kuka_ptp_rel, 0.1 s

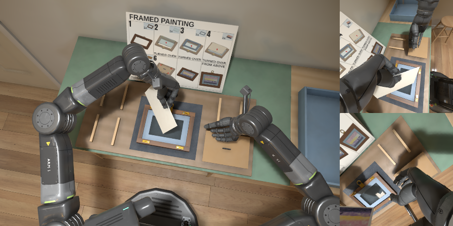R joints 115 57 -90 106 -70 82 -52, 478 -166 134, -8 81 -58, 23 -55 -81, 32, tips 15 23 124, 21 70 125, 4 70 125, -13 71 122, -27 73 109. L joints 114 20 -82 70 118 -85 11, 511 1 201, -48 -1 -88, -55 78 29, 0, tips 16 -39 124, 22 -50 126, 5 -49 123, -12 -48 122, -27 -49 110. Torso joints 178. Base. Camera 199 -82 1012, 33 8 -94, 18 -98 -2

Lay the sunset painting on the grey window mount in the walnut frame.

R: PTP_REL {A1 -0.24, A2 -0.22, A3 -0.54, A4 -0.23, A5 0.05, A6 0.64, A7 2.57}
R: GRIP(31.6)
L: PTP_REL {A1 -0.47, A2 0.05, A3 -1.23, A4 -0.48, A5 0.25, A6 0.02, A7 7.63}
